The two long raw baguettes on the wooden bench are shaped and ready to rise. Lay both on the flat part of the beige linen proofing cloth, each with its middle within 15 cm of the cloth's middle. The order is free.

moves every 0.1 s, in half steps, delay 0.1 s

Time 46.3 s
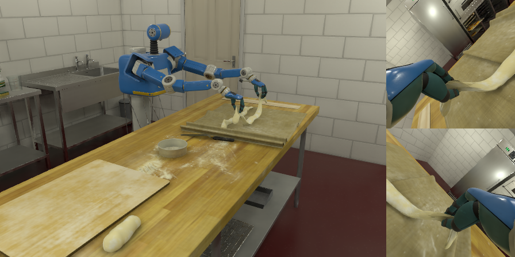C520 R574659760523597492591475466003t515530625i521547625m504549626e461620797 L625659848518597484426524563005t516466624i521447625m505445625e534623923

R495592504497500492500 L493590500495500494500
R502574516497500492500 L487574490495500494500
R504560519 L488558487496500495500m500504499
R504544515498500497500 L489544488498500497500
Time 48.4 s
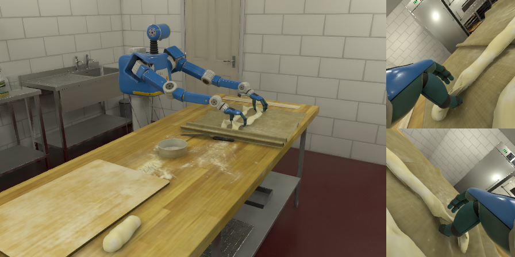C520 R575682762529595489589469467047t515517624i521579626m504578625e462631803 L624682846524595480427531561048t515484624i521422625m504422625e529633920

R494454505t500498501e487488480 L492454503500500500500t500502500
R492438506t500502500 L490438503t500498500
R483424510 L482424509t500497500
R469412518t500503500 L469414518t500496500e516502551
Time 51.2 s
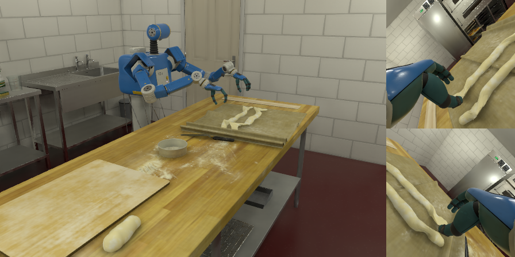C520 R545646779529595489589469467047t515516625i521578625m504578625e429632780 L594646863523595480427531561047t516484624i521422625m504422625e529642955

hold
hold
hold
hold
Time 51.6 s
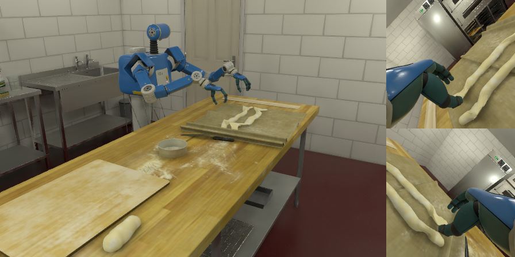C520 R545646779529595489589469467047t515516625i521578625m504578625e429632780 L594646863523595480427531561047t516484624i521422625m504422625e529642955

done
